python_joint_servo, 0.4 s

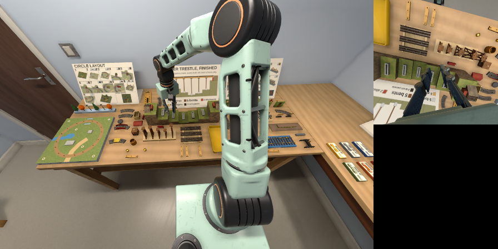R joints 0 34 30 96 -20 55 10, 508 193 172, 1 0 -100, -46 89 0, 29. Torso joints 430. Base. Camera -6 131 699, 61 -4 -79, -6 -100 0
arm.servo_j([0.005, 0.596, 0.529, 1.681, -0.355, 0.955, 0.172])
arm.gripper.move(0.029)
torso.move(0.430)
base.move(0.000, 0.000, 0.000)

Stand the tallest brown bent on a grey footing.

arm.servo_j([-0.047, 0.453, 0.469, 1.827, -0.242, 0.921, 0.538])
